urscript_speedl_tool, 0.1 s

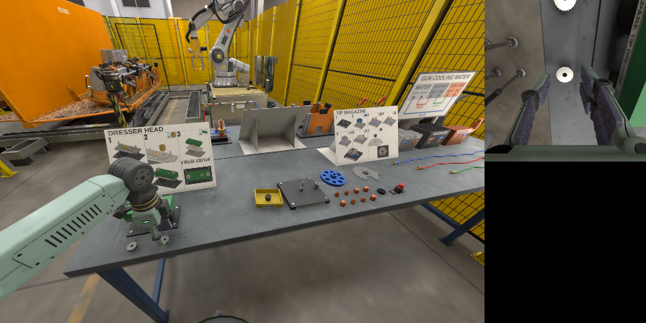R -257 485 293, 0 100 0, -22 0 98, 44. Base. Camera 535, 0 57 82, 100 0 0

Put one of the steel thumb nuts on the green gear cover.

speedl(in_tool([-0.004, 0.002, 0.065, 0.00, 0.00, 0.00]), a=5)
rq_move(162)
set_base([0.000, 0.000, 0.00])
